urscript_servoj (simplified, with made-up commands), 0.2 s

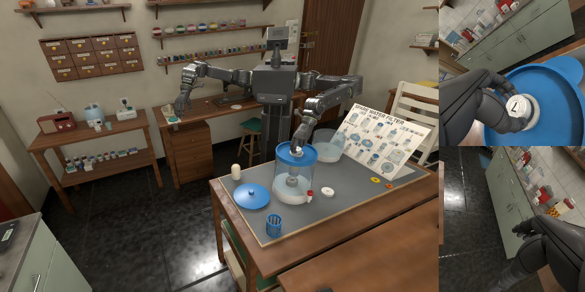R joints 125 57 -118 84 -88 60 -153, 611 -355 1133, 1 0 -100, 100 0 1, 81, tips 13 -10 103, 18 89 104, 3 90 105, -11 90 102, -24 88 86. L joints 104 48 -106 86 88 -49 21, 632 221 1030, -1 -1 -100, -94 35 0, 36, tips 12 -14 105, 21 -62 105, 5 -62 106, -8 -36 47, -18 -35 43. Torso joints 722. Base. Camera 1527 265 1570, -77 -37 -52, -39 92 -7
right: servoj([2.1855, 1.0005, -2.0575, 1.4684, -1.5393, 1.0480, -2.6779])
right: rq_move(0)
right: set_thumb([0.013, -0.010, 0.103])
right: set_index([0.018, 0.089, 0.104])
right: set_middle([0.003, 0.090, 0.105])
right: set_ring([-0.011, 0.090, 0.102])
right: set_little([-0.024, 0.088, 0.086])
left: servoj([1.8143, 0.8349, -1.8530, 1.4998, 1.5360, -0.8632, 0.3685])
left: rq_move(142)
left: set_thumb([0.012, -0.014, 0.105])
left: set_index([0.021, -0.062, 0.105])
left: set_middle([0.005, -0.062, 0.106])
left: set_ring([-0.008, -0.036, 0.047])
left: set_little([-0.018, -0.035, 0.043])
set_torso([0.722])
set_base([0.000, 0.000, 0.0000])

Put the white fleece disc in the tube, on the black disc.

left: servoj([1.8160, 0.8330, -1.8518, 1.4977, 1.5379, -0.8658, 0.3678])
left: rq_move(143)
left: set_thumb([0.012, -0.013, 0.105])
left: set_index([0.021, -0.063, 0.105])
left: set_middle([0.005, -0.063, 0.106])
set_base([0.000, 0.000, 0.0001])
